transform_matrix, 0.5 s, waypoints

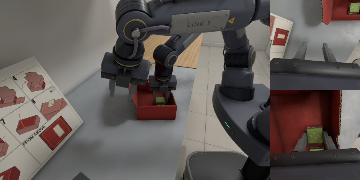R 463 -19 26, 1 -18 -98, -100 -3 0, 42. L 606 206 203, 19 -30 -94, -98 2 -21, 42. Base. Camera 550 616 468, 4 -85 -53, -100 -3 -2
right matrix: 0.032 -0.999 0.006 0.463 -0.984 -0.033 -0.177 -0.019 0.177 0.000 -0.984 0.026; gripper: 0.042
left matrix: -0.083 -0.978 0.191 0.606 -0.954 0.023 -0.298 0.206 0.287 -0.207 -0.935 0.203; gripper: 0.042
base: 0.000 0.000 0.000

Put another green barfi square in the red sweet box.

right matrix: 0.033 -0.999 0.008 0.464 -0.984 -0.034 -0.176 -0.021 0.176 -0.002 -0.984 0.025; gripper: 0.057
